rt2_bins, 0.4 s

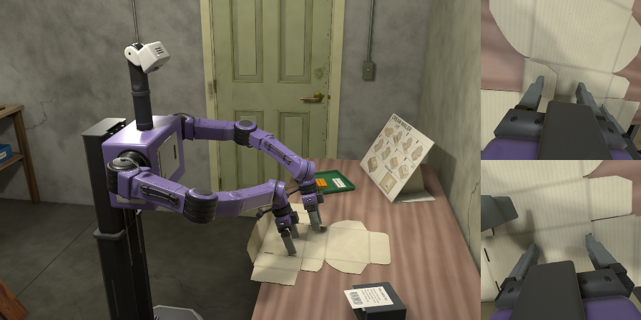R 590 -53 838, 32 0 -95, -1 -100 0, 94. L 666 41 867, 27 -21 -94, -3 -98 20, 65. Base. Camera 720 -1456 1736, -20 90 -38, 98 21 -3

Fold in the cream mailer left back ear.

0 128 128 128 128 128 128 0 128 138 151 129 130 129 79 128 128 128
